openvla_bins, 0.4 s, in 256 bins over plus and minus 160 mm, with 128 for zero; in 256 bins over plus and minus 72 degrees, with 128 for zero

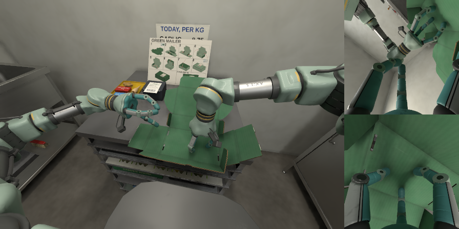R 107 119 524, -1 75 67, -98 -15 16, 58, tips 0 -37 147, 33 18 146, -32 18 147. L -58 -14 438, 96 18 -23, 11 53 84, 73, tips 0 117 122, 7 -4 147, -7 -4 147. Base. Head 11 41. Camera 1304, 0 -75 -66

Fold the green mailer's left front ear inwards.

128 128 128 128 128 128 118 128 127 128 129 128 128 127 129 128 94 143 109 128 128 128 129 128 127 129 128 128 128 128 128 128 128 128 128 128 128
